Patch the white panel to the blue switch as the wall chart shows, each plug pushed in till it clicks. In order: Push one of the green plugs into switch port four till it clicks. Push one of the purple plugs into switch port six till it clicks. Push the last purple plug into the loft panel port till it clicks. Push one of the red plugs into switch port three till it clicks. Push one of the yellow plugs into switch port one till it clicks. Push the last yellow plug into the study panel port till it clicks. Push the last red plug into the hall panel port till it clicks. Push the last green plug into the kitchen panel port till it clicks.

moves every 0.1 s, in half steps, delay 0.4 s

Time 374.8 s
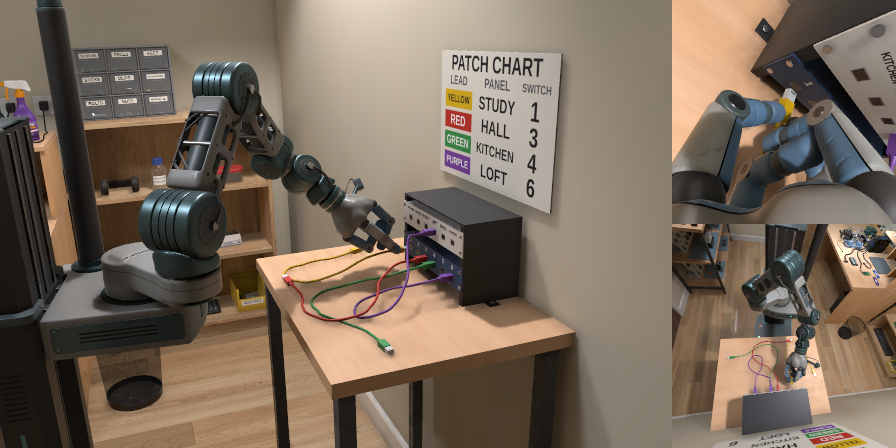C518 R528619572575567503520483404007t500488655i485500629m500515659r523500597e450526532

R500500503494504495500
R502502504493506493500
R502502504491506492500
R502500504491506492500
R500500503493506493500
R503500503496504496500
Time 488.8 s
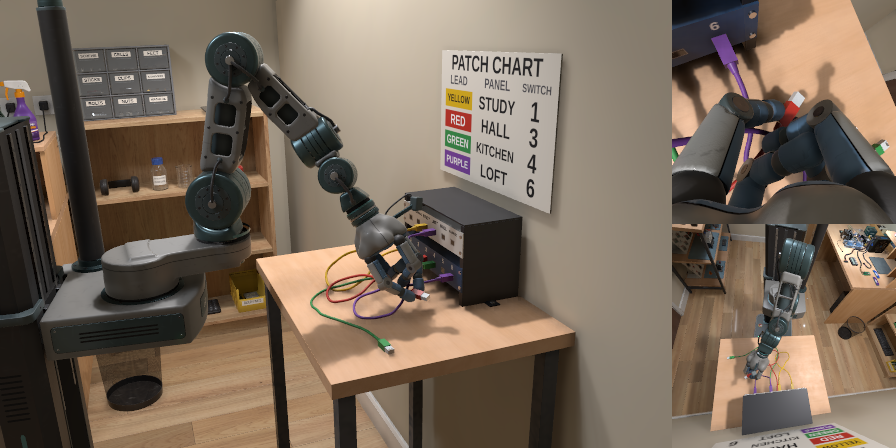C518 R534621517553582477433523429008t500488657i485500629m500514659r523500597e454513538

R509470517486462498500
R509470517486462498500
R506470517487460496500
R506472517487460496500
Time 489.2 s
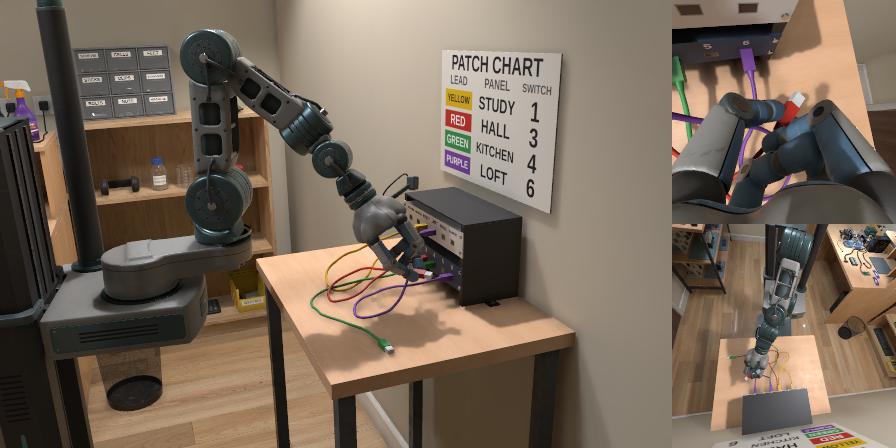C518 R535611519557580484452517414008t500488657i485500629m500514659r523500597e444512535

R503478520489462498500
R501482523490464499500
R497486524492464500500
R495488526492464500500
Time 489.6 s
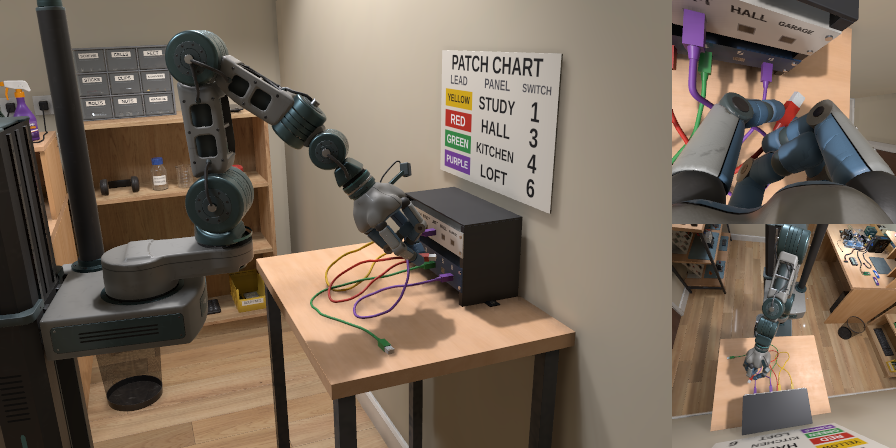C518 R537605523563578493479508403008t500488657i485500629m500514659r523500597e438512533

R495490526490464502500
R498490526492466503500
R508496527493472504500
R519504523495482506500
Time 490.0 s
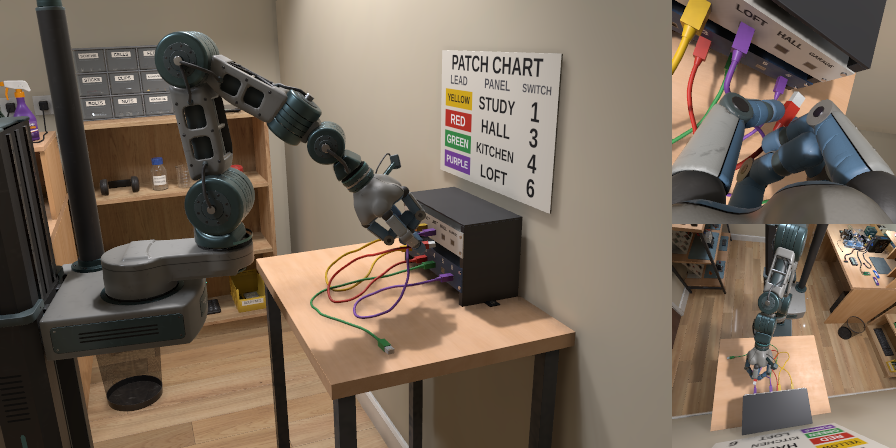C518 R537602528563577504505501400008t500488657i485500629m500514659r523500597e435512529

R526508519496490507500
R526508513497496506500
R517504505499500504500
R506502503
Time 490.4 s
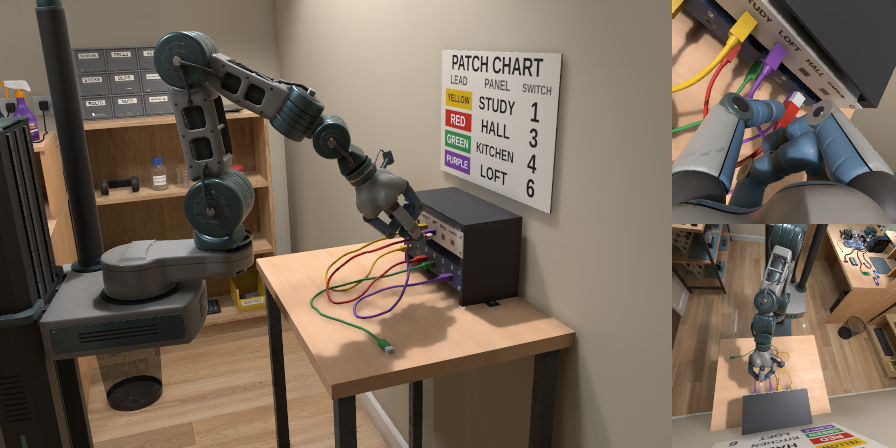C518 R538600535559580513528495404008t500488657i485500629m500514659r523500597e437512527

R500500500
hold
hold
R501498499
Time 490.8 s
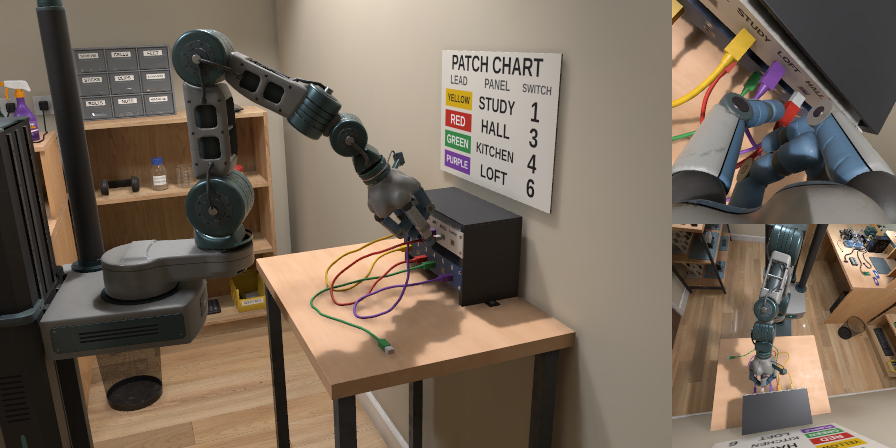C518 R542602536556582513530494405008t500488657i485500629m500514659r523500597e443512527

R504498498
R506498500
R506500503
hold
hold
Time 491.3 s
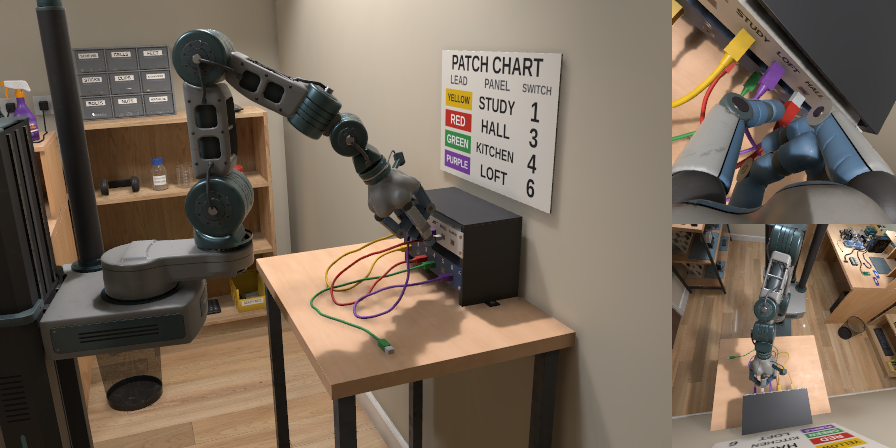C518 R542601536556582513530494405008t500488657i485500629m500514659r523500597e443512527

hold
R497500497
hold
hold
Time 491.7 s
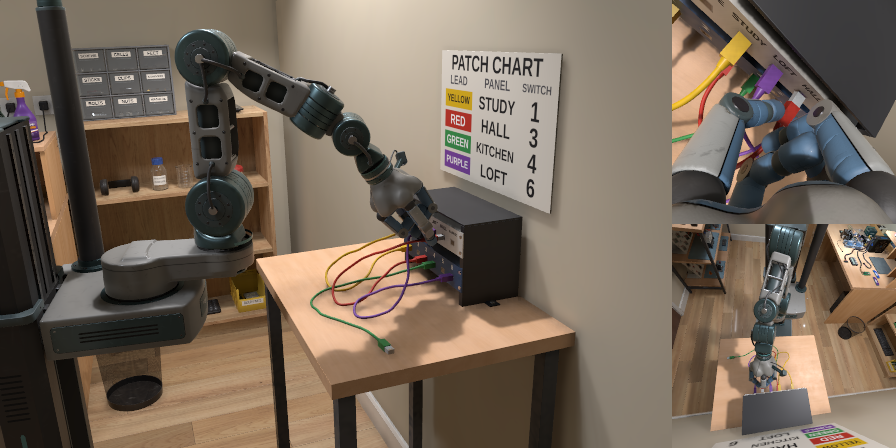C518 R543602537556582513530494405008t500488657i485500629m500514659r523500597e444512527

R504500501
hold
hold
hold
R496500499
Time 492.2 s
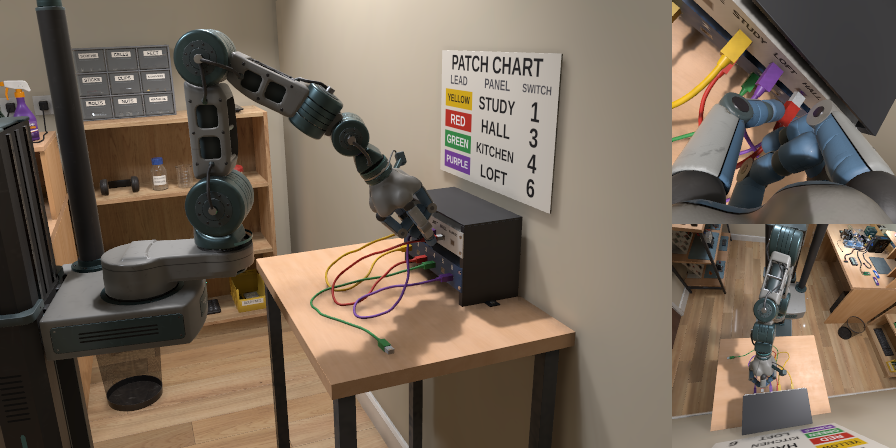C518 R542602536556582513530494405008t500488657i485500629m500514659r523500597e444512527

hold
R499500499
R503500500
R504500501
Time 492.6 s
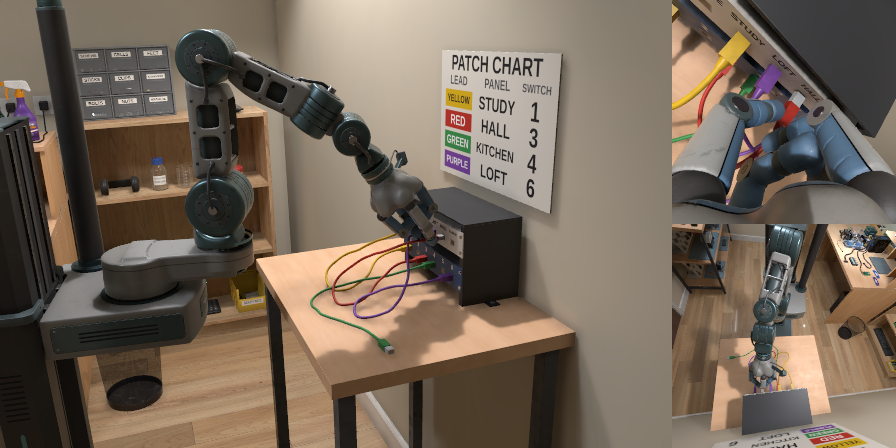C518 R543602536556582513530494405008t500488657i485500629m500514659r523500597e444512527

hold
hold
hold
R501500501
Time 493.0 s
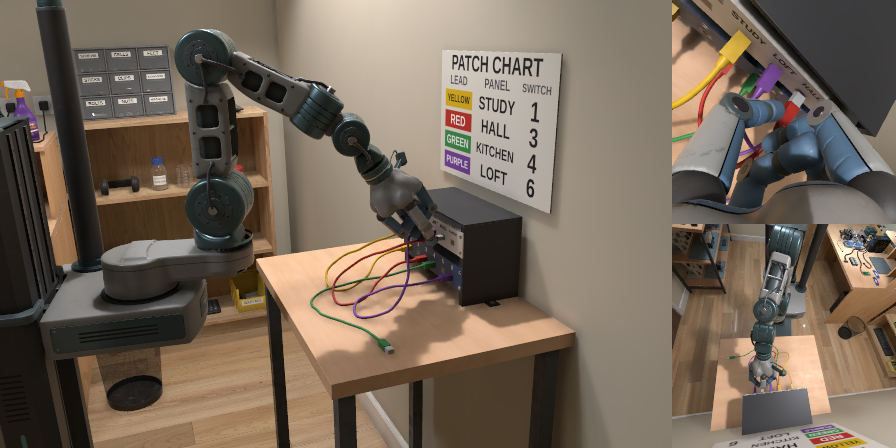C518 R543602536556582513530494405008t500488657i485500629m500514659r523500597e444512527

R504500501
R506500503
R506500503
R504500501
R506500503
hold
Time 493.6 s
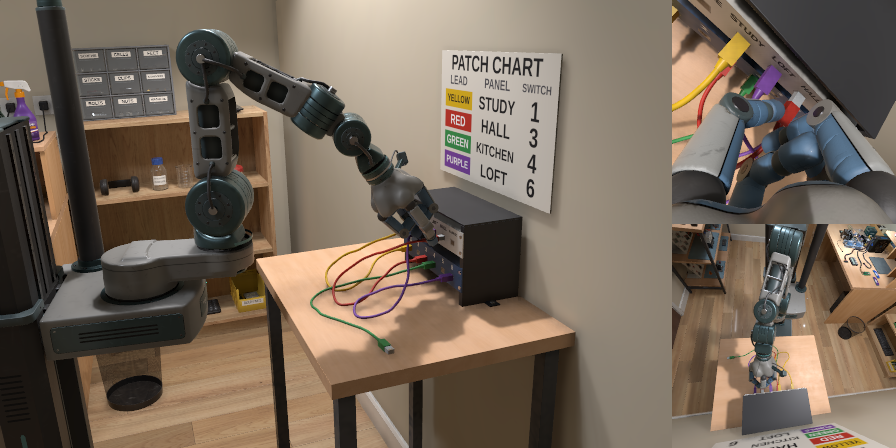C518 R543602537556582513530494405008t500488657i485500629m500514659r523500597e445512527

hold
hold
hold
hold
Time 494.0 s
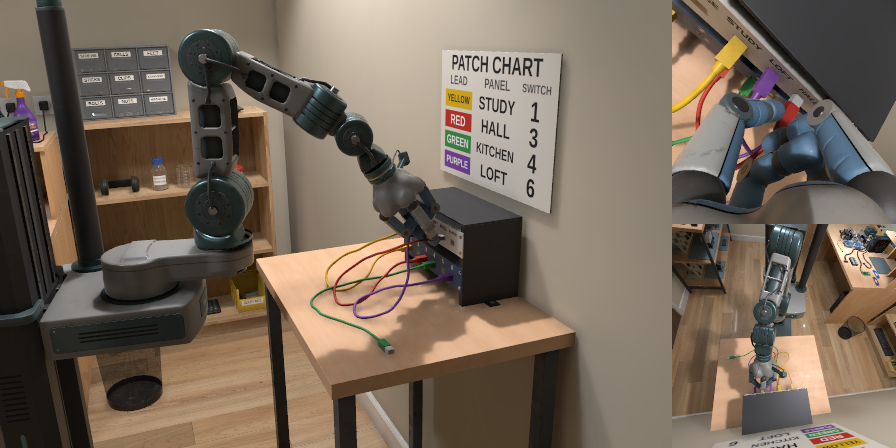C518 R544602537556582513530494405008t500488657i485500629m500514659r523500597e446512527

hold
R504498501
R506498503499500501500
R507498504
R509500505
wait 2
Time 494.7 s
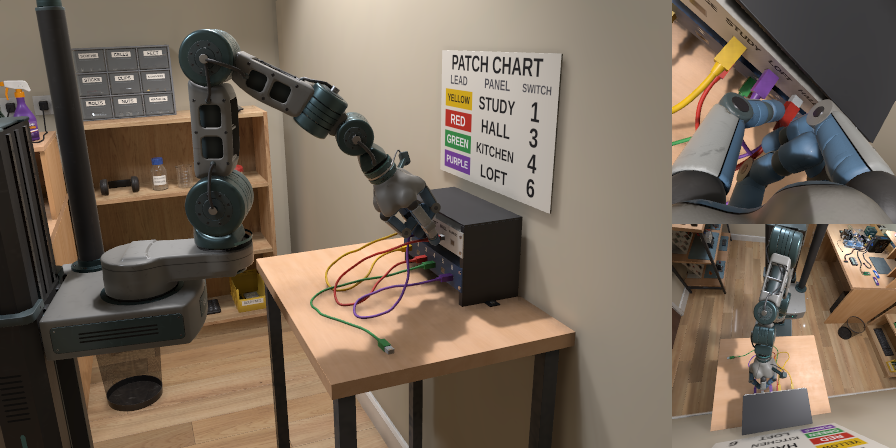C518 R544602537556582512530494405008t500488657i485500629m500514659r523500597e446512527

hold
Rt500494500m500503500
Rt500490500m500505500
Rt500488500m500507501
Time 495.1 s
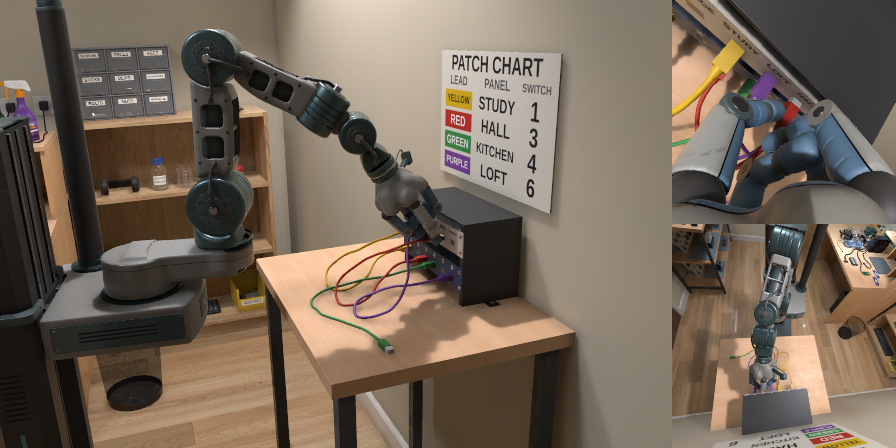C518 R545602537555583512529494405008t500488657i485500629m500514659r523500597e447512528

Rt500489501m500504501
Rt500491502m500499500
Rt500495505
Rt500499506m500497500
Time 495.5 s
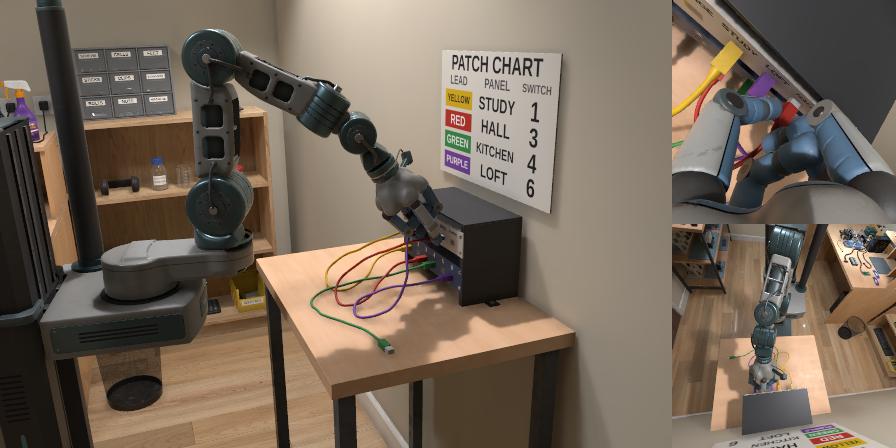C518 R545601537555582512529494405015t500483656i485500629m500517659r523500597e447512528

Rt500505505m500498500
Rt500505504
Rt500506500
Rt500503497
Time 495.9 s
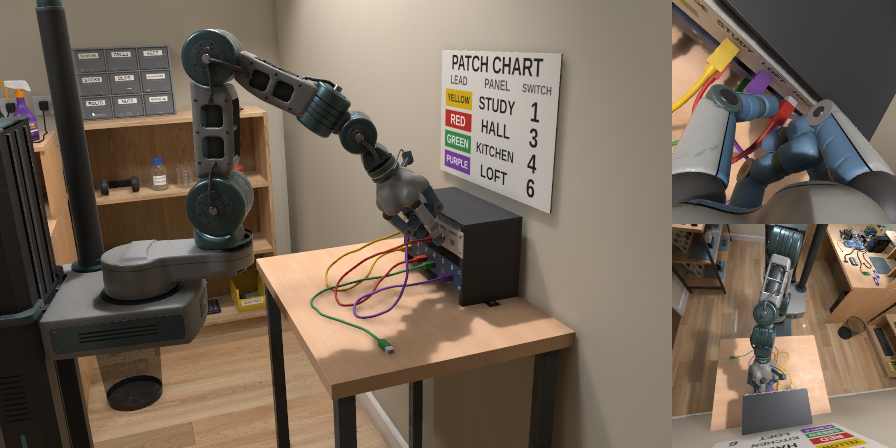C518 R545601537556582512529494405019t500480657i485500629m500518659r523500597e447512528

Rt500494497
Rt500486498
Rt500486497m500499499
Rt500487496
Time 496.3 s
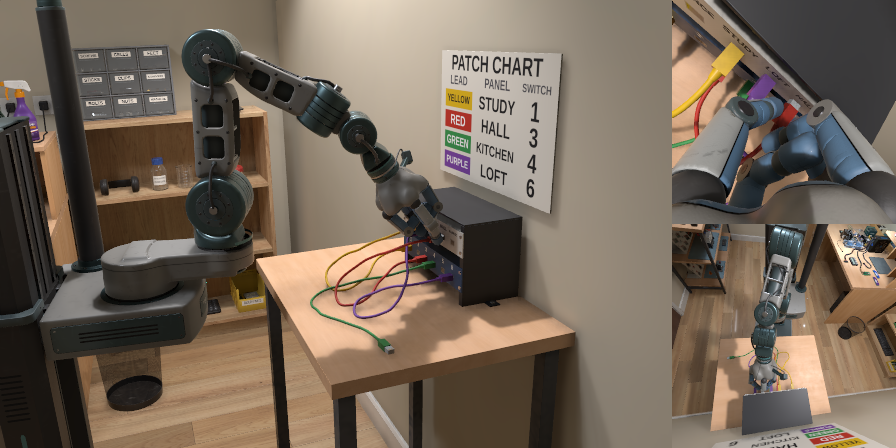C518 R545601538555582512530494405011t500487661i485500629m500517659r523500597e447512528

R490502502503498497500t500492499
R483504498507496496500t500497504
R476506494510494495500t500506506m500501501
R478506491510494495500
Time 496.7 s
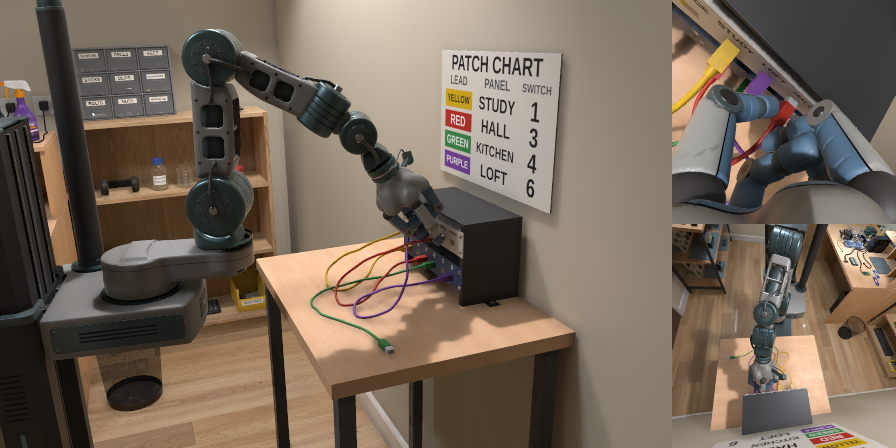C518 R546601537556582512529494405018t500480655i485500629m500516659r523500597e447512528

R486504492t500506501m500501500
hold
R499500499501500501500m500501499
R500500500
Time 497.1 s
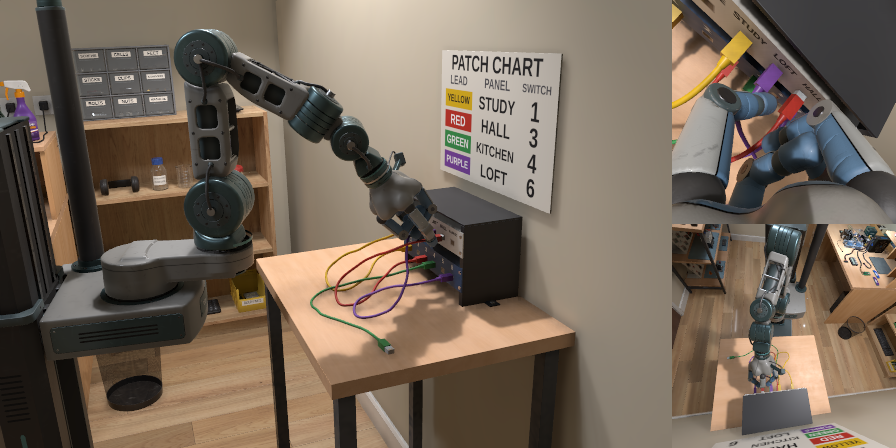C518 R542602536557580518532498405018t500479658i485500629m500516659r523500597e444512526

hold
Rt500508500m500490498
Rt500509499
hold
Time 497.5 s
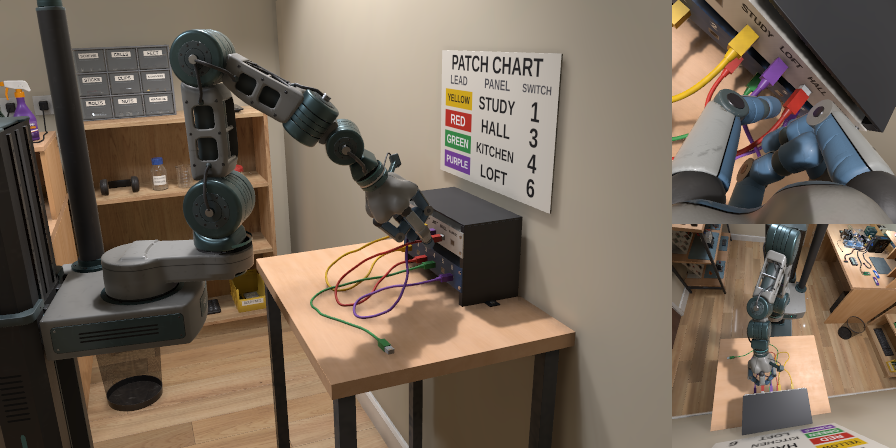C518 R541602536558579520533500406015t500483658i485500629m500517658r523500597e443512524

Rt500506498m500495499
Rt500509495m500493497
Rt500512493m500490496
Rt500514491m500487494
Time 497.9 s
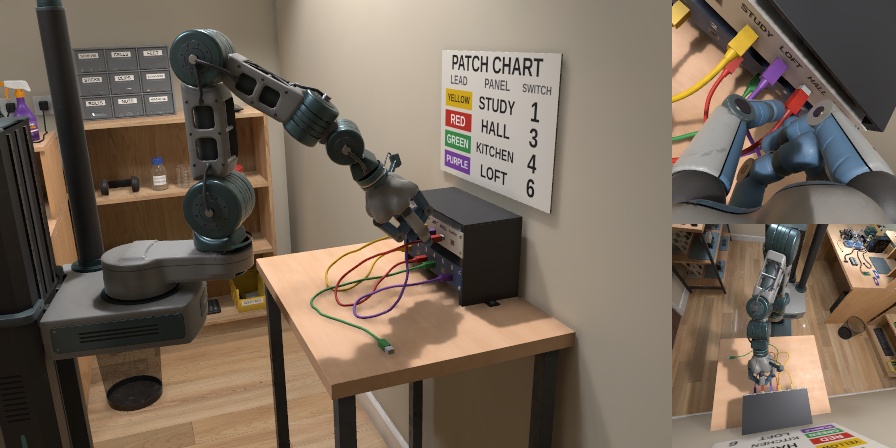C518 R541602536558579520533500406004t500489658i485500629m500511657r523500597e443512524

Rt500517489m500485493
Rt500520487m500483491
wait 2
R504500501
R509500503
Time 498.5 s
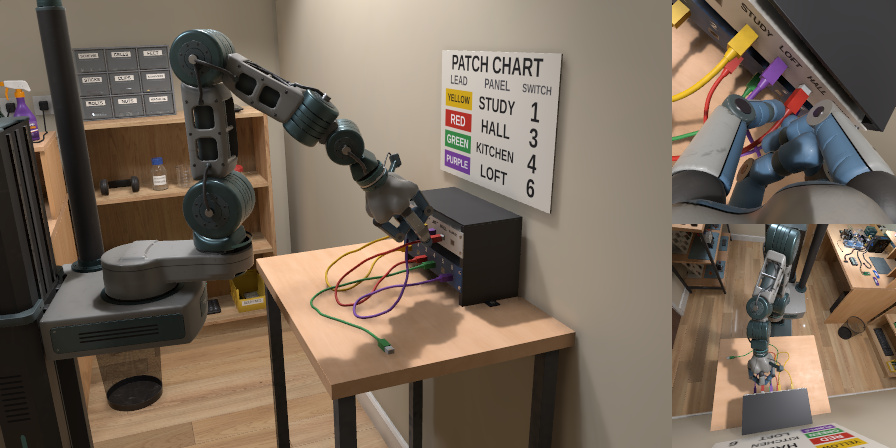C518 R541602536558579520533500406002t500488658i485500629m500509657r523500597e443512524

R514500505
R519500506
R521498506t500504498m500498499
R523498508t500508497m500496498
R527498509t500512495m500495497
R529500510t500515493m500492495
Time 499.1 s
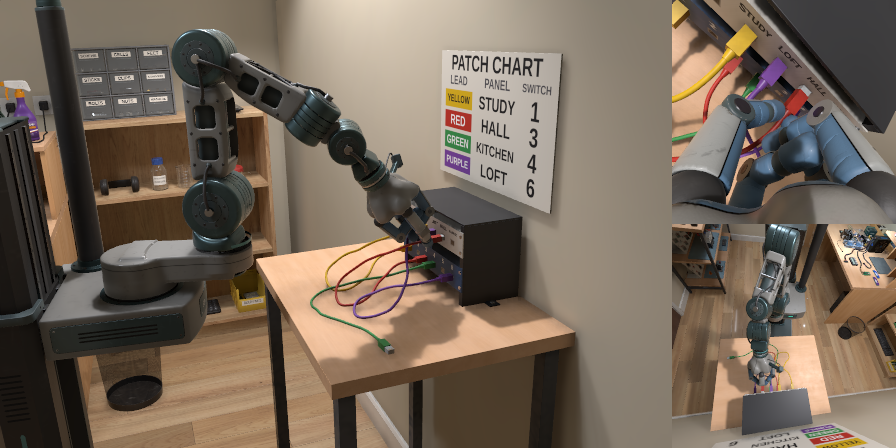C518 R541603536557580520533500405002t500488658i485500629m500509657r523500597e444512524

R533498512t500516492m500488494
R536498512t500517490m500484493
R537498510
Rt500502499m500495499
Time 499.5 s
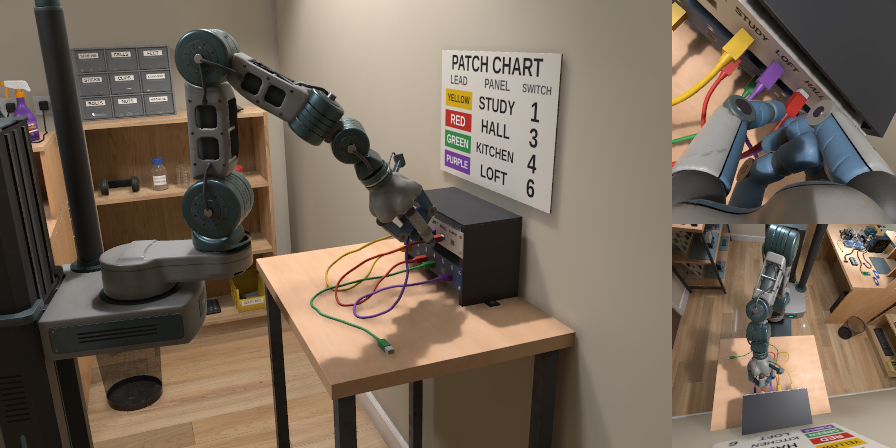C518 R542603536556580520533500405002t500490658i485500629m500511657r523500597e446512524

R523502505t500503498m500491497
R517502505t500504497m500487495
R510502504t500507496m500485494
R506502503t500511495m500483492
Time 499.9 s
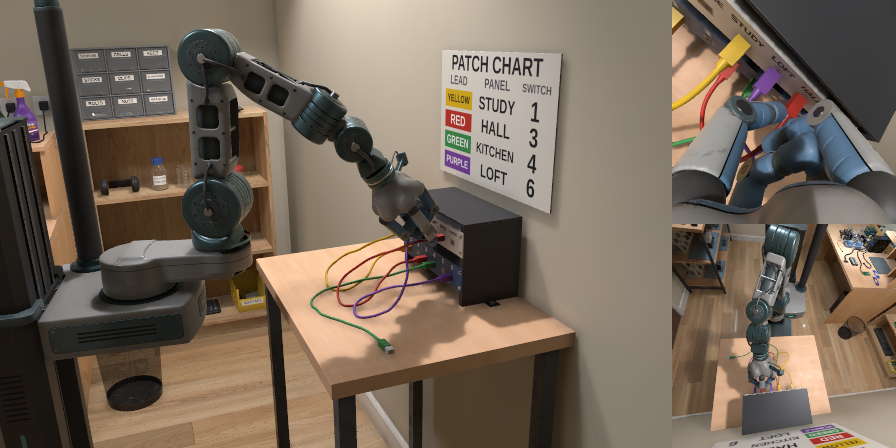C518 R543602537556580520533500405002t500491657i485500629m500512658r523500597e447512525

R500502503t500514493m500482490
R496502502
hold
hold
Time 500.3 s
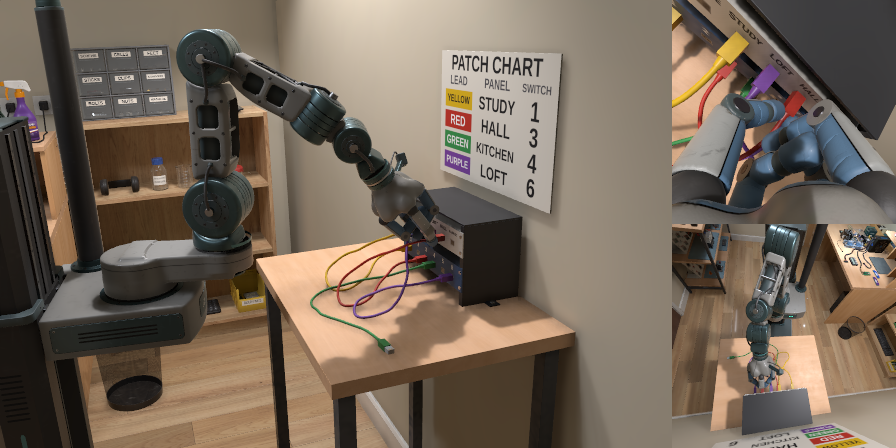C518 R543602536557580519532500405002t500488658i485500629m500509658r523500597e446512525

Rt500492500m500507501
Rt500485498m500510500
R497502500t500486497m500510500
Rt500491500m500509500
Rt500502502m500502500
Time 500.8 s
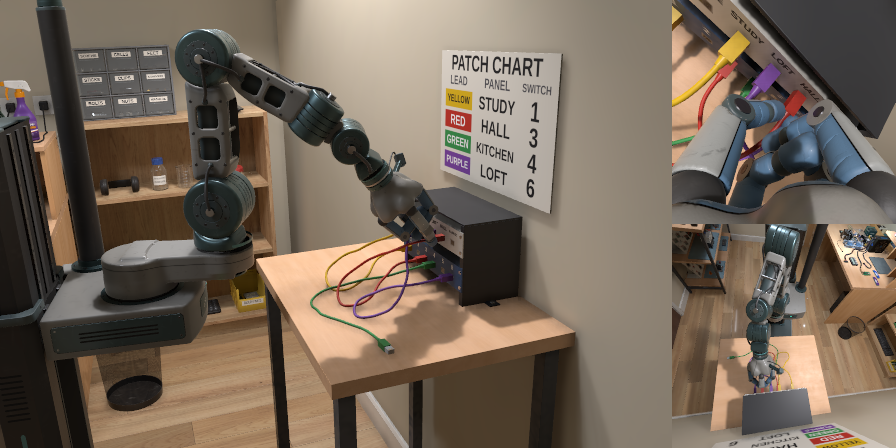C518 R543602536558579520533500405002t500489658i485500629m500509658r523500597e445512525

Rt500509504m500498500
Rt500514503
Rt500506500
Rt500500499
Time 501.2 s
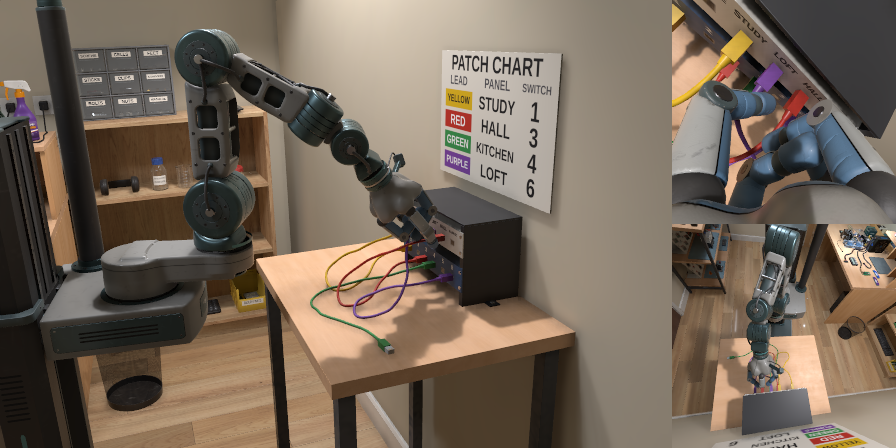C518 R543603536558579520533500406025t500475655i485500629m500519658r523500597e445512524

Rt500496498
hold
Rm500500499
hold
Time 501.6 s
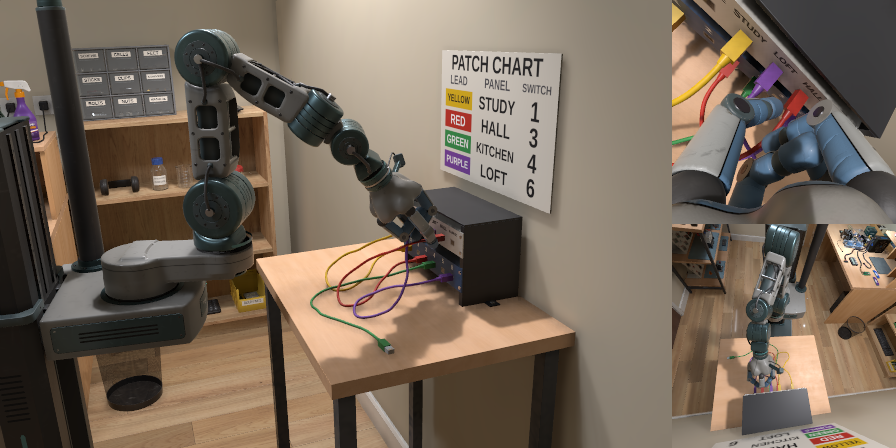C518 R543603536558579520533500406013t500486659i485500629m500518658r523500597e445512524

R493492499
R481476494500502500500
R471464481500512503500
R462462467499526507500
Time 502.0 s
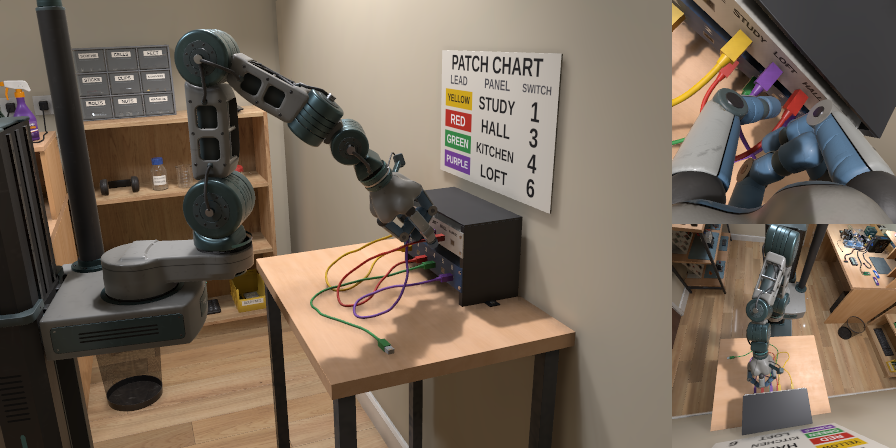C518 R543603536558579520533500406016t500483658i485500629m500518658r523500597e445512524

R460470460496540513500
R463484455496550516500
R470494450498558517500
R473500447499560516500
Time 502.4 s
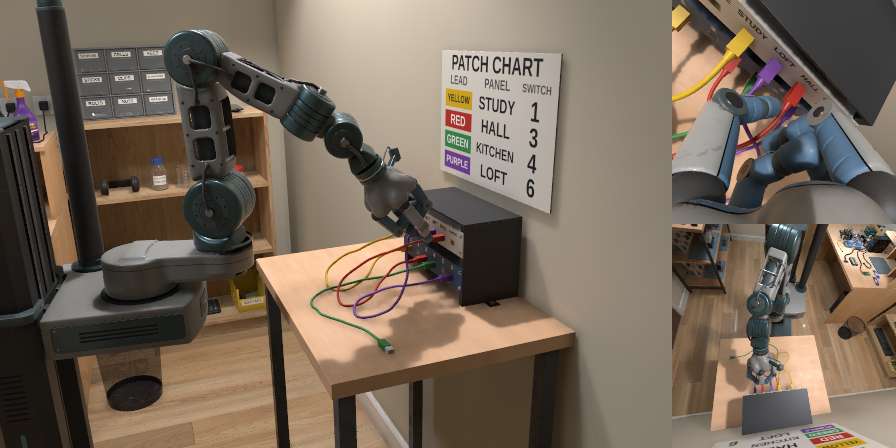C518 R539598534558580518530500404016t500482658i485500629m500517657r523500597e439512525

R471504449500560511500
R469512449500560508500e505498513
R469518449499560504500
R470526447499558499500
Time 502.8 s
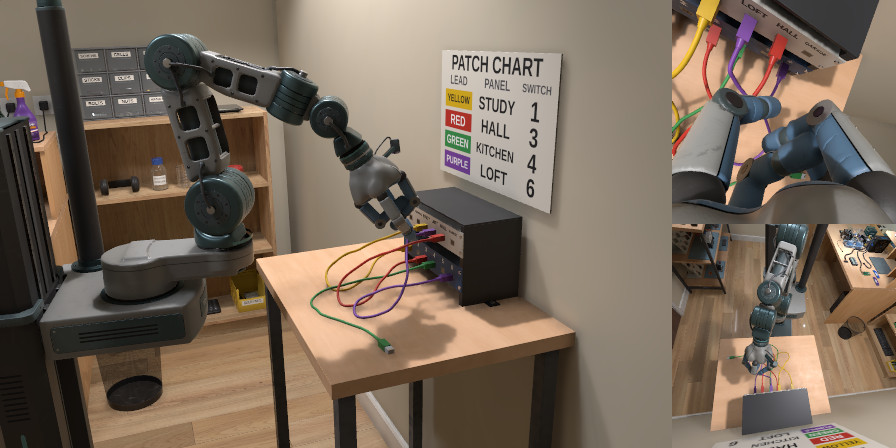C518 R531594525552585498497500400016t500482658i485500629m500518657r523500597e430513530

R470532450496558496500
R470538450493556493500
R471542451490556490500
R471544451487554491500
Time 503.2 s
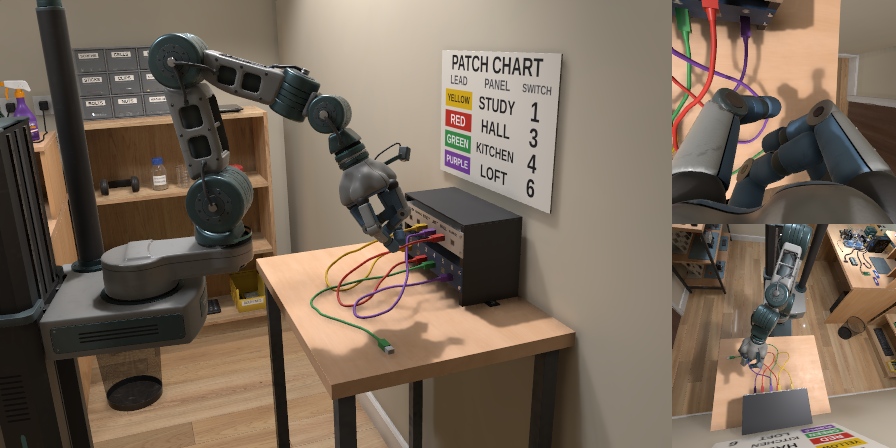C518 R525597513542588479455500410016t500482658i485500629m500518657r523500597e431513533

R476552456487548493500
R485562464490536496500
R491562475494522497500e573510516
R495552487499510499500e556512517
